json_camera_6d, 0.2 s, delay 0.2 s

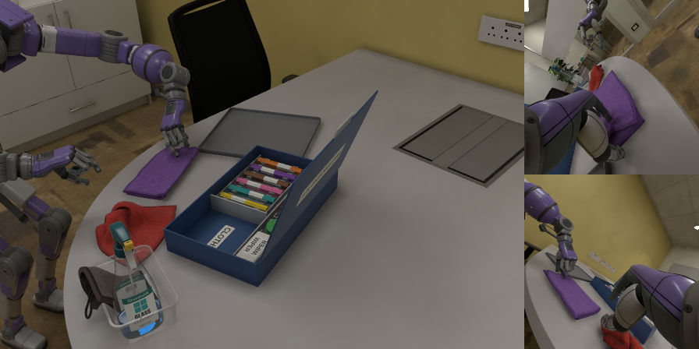R -437 1 1364, 65 51 57, 70 -68 -20, 17, tips 15 24 124, 15 69 125, 6 44 74, -10 40 66. L -244 -80 1610, 34 87 36, 32 -47 82, 33, tips 15 -14 124, 15 -81 125, 7 -44 74, -10 -40 66. Base. Camera 847, -4 -83 -56
{"right": {"position": [-0.437, 0.001, 1.364], "rotation": [-0.286, -0.527, 0.800, 0.704, -0.682, -0.198], "gripper": 0.017, "thumb": [0.015, 0.024, 0.124], "index": [0.015, 0.069, 0.125], "middle": [0.006, 0.044, 0.074], "ring": [-0.010, 0.040, 0.066]}, "left": {"position": [-0.244, -0.080, 1.610], "rotation": [-0.885, 0.162, 0.437, 0.320, -0.470, 0.823], "gripper": 0.033, "thumb": [0.015, -0.014, 0.124], "index": [0.015, -0.081, 0.125], "middle": [0.007, -0.044, 0.074], "ring": [-0.010, -0.040, 0.066]}, "base": [0.000, 0.000, 0.000]}

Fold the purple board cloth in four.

{"right": {"position": [-0.438, 0.001, 1.364], "rotation": [-0.286, -0.527, 0.800, 0.704, -0.682, -0.198], "gripper": 0.018, "thumb": [0.015, 0.023, 0.124], "index": [0.015, 0.069, 0.125], "middle": [0.006, 0.044, 0.073], "ring": [-0.010, 0.040, 0.065]}, "left": {"position": [-0.240, -0.111, 1.618], "rotation": [-0.896, 0.210, 0.392, 0.297, -0.373, 0.879], "gripper": 0.025, "thumb": [0.015, -0.020, 0.124], "index": [0.015, -0.075, 0.125], "middle": [0.007, -0.044, 0.073], "ring": [-0.010, -0.040, 0.066]}, "base": [0.000, 0.000, 0.000]}
